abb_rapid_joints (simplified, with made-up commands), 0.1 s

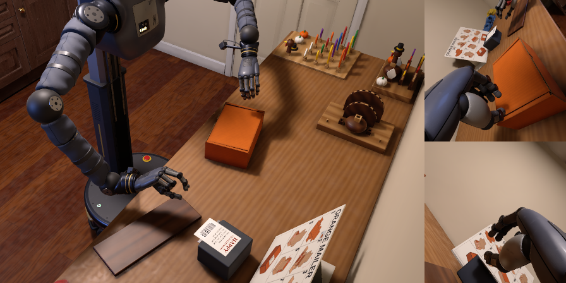R joints 57 70 -118 84 -100 -71 156, 530 -394 104, 92 14 -37, 27 45 85, 25, tips 15 27 124, 24 67 126, 6 67 125, -10 40 66, -21 39 59. L joints 53 55 -70 117 68 -37 -19, 493 105 145, 30 -14 -94, -29 93 -23, 19, tips 15 -30 124, 21 -64 125, 4 -64 125, -12 -64 121, -27 -67 110. Torso joints 798. Base. Camera 999 -1115 1118, -34 65 -68, 86 51 6
T_ROB_R: MoveAbsJ [57.4,69.7,-117.9,84.5,-100.1,-71.3,156.3], v10, fine, tool0;
T_ROB_R: g_MoveTo 25.5;
T_ROB_R: Set_thumb [15.1,26.5,124.5];
T_ROB_R: Set_index [23.7,66.9,125.7];
T_ROB_R: Set_middle [6.0,67.1,125.3];
T_ROB_R: Set_ring [-9.5,40.1,66.0];
T_ROB_R: Set_little [-21.5,39.4,59.1];
T_ROB_L: MoveAbsJ [52.9,55.4,-69.8,116.6,67.7,-37.0,-18.7], v10, fine, tool0;
T_ROB_L: g_MoveTo 19.1;
T_ROB_L: Set_thumb [14.8,-29.9,124.1];
T_ROB_L: Set_index [21.0,-63.7,125.4];
T_ROB_L: Set_middle [4.0,-64.1,125.1];
T_ROB_L: Set_ring [-12.1,-64.3,121.5];
T_ROB_L: Set_little [-27.5,-66.5,109.5];
Set_torso [798.4];
Set_base [0.0,0.0,0.0];

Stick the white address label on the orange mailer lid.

T_ROB_R: MoveAbsJ [55.4,68.6,-115.7,83.5,-91.6,-71.2,157.5], v150, fine, tool0;
T_ROB_R: g_MoveTo 25.2;
T_ROB_R: Set_thumb [15.1,26.9,123.9];
T_ROB_R: Set_index [23.6,66.0,125.2];
T_ROB_R: Set_middle [6.8,67.6,125.7];
T_ROB_R: Set_ring [-9.5,40.2,66.2];
T_ROB_R: Set_little [-21.3,39.4,59.2];
T_ROB_L: MoveAbsJ [55.6,54.0,-70.0,114.3,71.8,-41.1,-19.5], v150, fine, tool0;
T_ROB_L: g_MoveTo 19.3;
T_ROB_L: Set_thumb [14.9,-29.7,124.0];
T_ROB_L: Set_index [21.1,-64.0,125.7];
T_ROB_L: Set_middle [4.0,-64.3,124.9];
T_ROB_L: Set_ring [-12.1,-64.8,121.4];
T_ROB_L: Set_little [-27.5,-66.9,109.5];
